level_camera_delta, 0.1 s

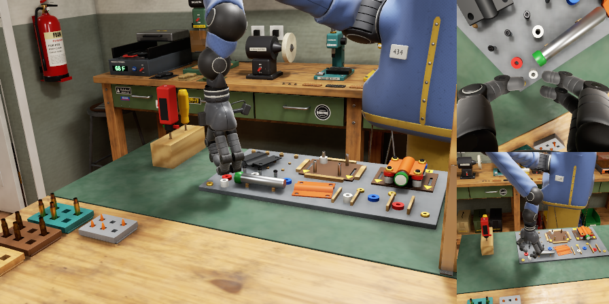R -41 457 1149, 1 100 0, 38 0 -93, 27, tips 0 -26 159, 15 24 160, -15 24 160. Camera 515, -2 34 94, 100 6 0

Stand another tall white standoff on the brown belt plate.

R496505498500500501501t500499500i500500500m500499499
